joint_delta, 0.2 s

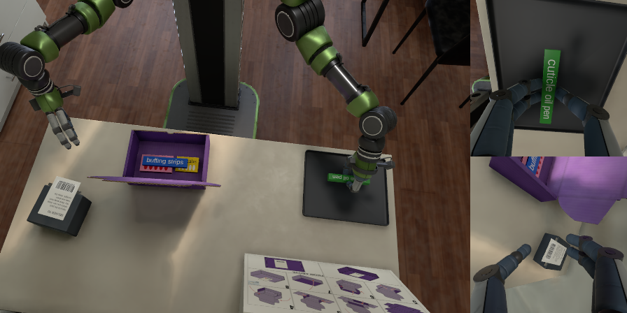R joints 20 -2 106 4 -101 -53, 513 -286 161, 58 40 -71, 59 39 71, 55, tips 0 -36 145, 12 35 147, -12 36 147. L joints 42 11 74 31 -56 128, 486 519 46, 0 0 -100, 100 1 0, 16, tips 0 17 144, 12 -16 146, -12 -16 146. Torso joints 757. Base. Camera 879 193 1034, -39 -3 -92, -12 99 2

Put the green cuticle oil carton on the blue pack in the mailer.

R500500500500500500501t500500500i500500500m500500500 L501495533491475517485t500494498i500505498m500506498 B500500500
